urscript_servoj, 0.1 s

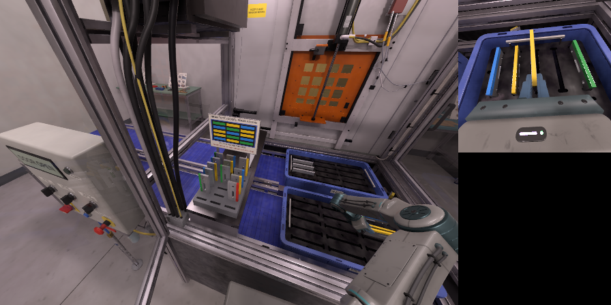R joints 46 69 37 87 -107 75 -42, 577 -385 868, -5 -80 -60, -100 6 0, 9. Torso joints 587. Base. Head 16 35. Camera 8 174 1615, 78 23 -58, 28 -96 0
servoj([0.7946, 1.2125, 0.6446, 1.5156, -1.8626, 1.3084, -0.7379])
rq_move(234)
set_torso([0.587])
set_base([0.000, 0.000, 0.0000])
set_head([0.2804, 0.6193])

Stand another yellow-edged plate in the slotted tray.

servoj([0.7893, 1.2157, 0.6396, 1.5152, -1.8683, 1.3121, -0.7283])
rq_move(255)
set_base([0.000, 0.000, -0.0001])
set_head([0.2792, 0.6192])
